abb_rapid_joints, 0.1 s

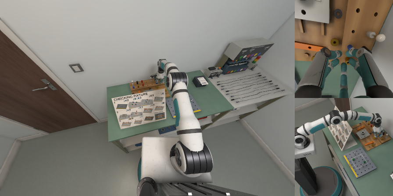R joints -4 70 47 0 57 35, 813 57 82, 11 0 -99, 85 -51 9, 27, tips 0 -22 146, 21 -7 146, 13 17 147, -13 17 147, -21 -7 146. Torso joints 774. Base. Camera 18 188 861, 59 0 -81, 0 -100 0
MoveAbsJ [-4.3,69.6,46.7,-0.2,57.2,35.1], vmax, fine, tool0;
g_MoveTo 27.2;
Set_thumb [0.0,-21.6,146.4];
Set_index [20.9,-7.0,146.3];
Set_middle [12.9,17.4,146.7];
Set_ring [-12.6,17.4,146.8];
Set_little [-20.9,-6.6,146.3];
Set_torso [773.9];
Set_base [0.0,0.0,0.0];

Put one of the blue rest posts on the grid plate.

MoveAbsJ [-5.6,75.7,36.4,0.2,60.9,35.8], vmax, fine, tool0;
g_MoveTo 26.6;
Set_thumb [0.0,-21.6,146.1];
Set_index [20.4,-7.2,146.4];
Set_middle [12.9,17.3,146.7];
Set_ring [-12.4,16.8,146.2];
Set_little [-20.3,-6.5,146.5];
